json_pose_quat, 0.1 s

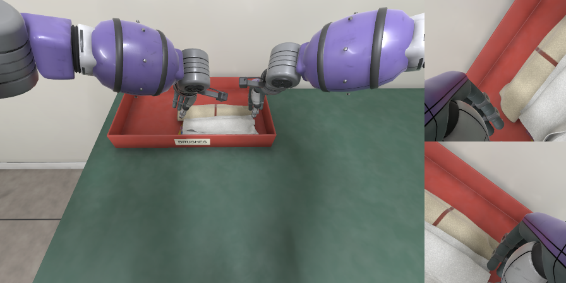R 568 -131 129, -10 0 -99, 99 1 -10, 16, tips 15 31 125, 20 63 125, 4 62 125, -13 63 122. L 566 96 129, -9 36 -93, -100 0 10, 16, tips 16 -31 124, 21 -62 126, 4 -63 125, -13 -63 121. Base. Head 0 54. Camera 139 0 551, 59 0 -81, 0 -100 0
{"right": {"position": [0.568, -0.131, 0.129], "rotation": [0.038, -0.701, -0.711, 0.036], "gripper": 0.016, "thumb": [0.015, 0.031, 0.125], "index": [0.020, 0.063, 0.125], "middle": [0.004, 0.062, 0.125], "ring": [-0.013, 0.063, 0.122]}, "left": {"position": [0.566, 0.096, 0.129], "rotation": [0.094, -0.689, 0.700, 0.164], "gripper": 0.016, "thumb": [0.016, -0.031, 0.124], "index": [0.021, -0.062, 0.126], "middle": [0.004, -0.063, 0.125], "ring": [-0.013, -0.063, 0.121]}, "base": [0.000, 0.000, 0.000], "head": [0.001, 0.944]}

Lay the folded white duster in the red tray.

{"right": {"position": [0.566, -0.132, 0.145], "rotation": [0.066, -0.699, -0.709, 0.063], "thumb": [0.015, 0.031, 0.124], "ring": [-0.012, 0.063, 0.122]}, "left": {"position": [0.564, 0.096, 0.145], "rotation": [0.066, -0.682, 0.703, 0.191], "thumb": [0.015, -0.031, 0.124], "ring": [-0.013, -0.062, 0.122]}, "head": [-0.001, 0.944]}
